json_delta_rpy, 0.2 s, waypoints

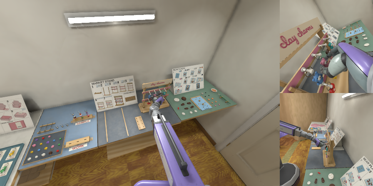R 782 50 187, 88 35 -33, 36 -93 -3, 10, tips 15 26 122, 16 69 122, 7 33 75, -8 29 69, -17 30 61. Base. Camera 56 173 877, 74 2 -67, 2 -100 0

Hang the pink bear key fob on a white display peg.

{"arm": {"position": {"x": -1.4, "y": -0.7, "z": 0.1}, "grip": 0.12, "thumb": {"thumb_x": 0.1, "thumb_y": -0.5, "thumb_z": 0.0}, "index": {"index_x": -1.0, "index_y": 0.6, "index_z": 1.0}, "middle": {"middle_x": -1.0, "middle_y": 1.1, "middle_z": 5.9}, "ring": {"ring_x": -0.3, "ring_y": 0.6, "ring_z": 1.6}, "little": {"little_x": 0.1, "little_y": 1.1, "little_z": 5.8}}, "base": {"forward": -0.3, "left": -0.4, "turn_left": 0.0}}
